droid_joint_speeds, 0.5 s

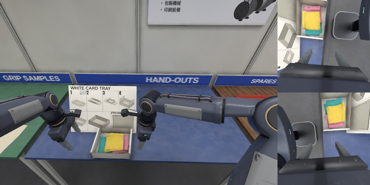R joints 2 34 46 101 -35 65 -32, 401 -3 992, 0 18 -98, 100 0 0, 79. L joints -11 10 -24 104 -6 65 -101, 399 295 991, 0 -18 -98, -100 0 0, 79. Torso joints 484. Base. Camera 59 1 1512, 80 0 -61, 0 -100 0

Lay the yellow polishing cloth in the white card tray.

[0.01, -0.02, 0.00, 0.01, 0.01, 0.00, -0.01, 0.28, 0.01, -0.01, 0.00, 0.00, 0.00, 0.01, -0.01, 0.28, 0.000, 0.000, 0.000, 0.000]
